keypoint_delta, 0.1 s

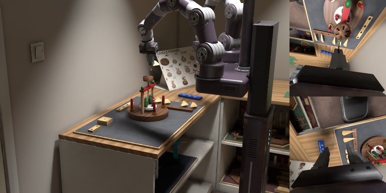R 332 435 2249, 1 100 0, -46 0 -89, 55. L 38 417 2098, 16 92 37, -91 -1 41, 3. Base. Camera 728, 0 28 96, 100 0 0

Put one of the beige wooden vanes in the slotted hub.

R500500500 L493514496505500498497500502 B500500500
